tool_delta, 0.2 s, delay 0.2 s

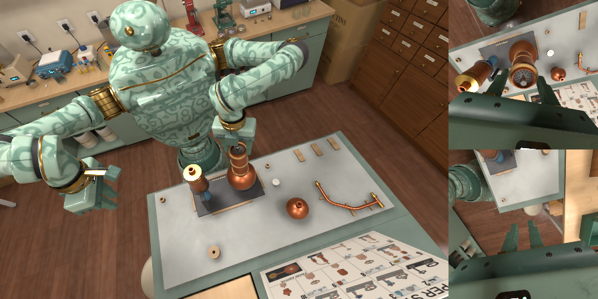R -350 459 177, -1 100 0, 28 0 -96, 22. L -26 516 343, 1 100 -3, 98 -2 -22, 59. Base. Camera 804, -11 83 55, 99 13 0

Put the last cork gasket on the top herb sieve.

R500500500 L500500500500500500510
